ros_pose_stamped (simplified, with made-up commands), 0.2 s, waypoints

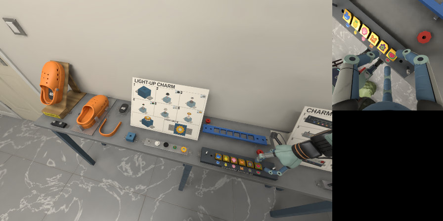R 399 -147 78, -1 37 -93, 10 -92 -37, 44, tips 0 -30 146, 27 15 147, -26 15 147. Base. Camera 48 230 730, 63 17 -76, 26 -97 0
pose: {position: {x: 0.3986, y: -0.1467, z: 0.0776}, orientation: {x: -0.981, y: -0.050, z: -0.003, w: 0.190}}
gripper: {position: 0.0445}
thumb: {thumb_x: 0.0000, thumb_y: -0.0302, thumb_z: 0.1463}
index: {index_x: 0.0266, index_y: 0.0147, index_z: 0.1473}
middle: {middle_x: -0.0264, middle_y: 0.0145, middle_z: 0.1472}
base: {forward: 0.0000, left: 0.0000, turn_left: 0.000}

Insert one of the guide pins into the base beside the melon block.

pose: {position: {x: 0.3980, y: -0.1791, z: 0.1003}, orientation: {x: -0.994, y: -0.060, z: -0.059, w: 0.072}}
gripper: {position: 0.0462}
index: {index_x: 0.0271, index_y: 0.0156, index_z: 0.1463}
middle: {middle_x: -0.0280, middle_y: 0.0156, middle_z: 0.1469}
base: {forward: 0.0000, left: -0.0002, turn_left: 0.000}
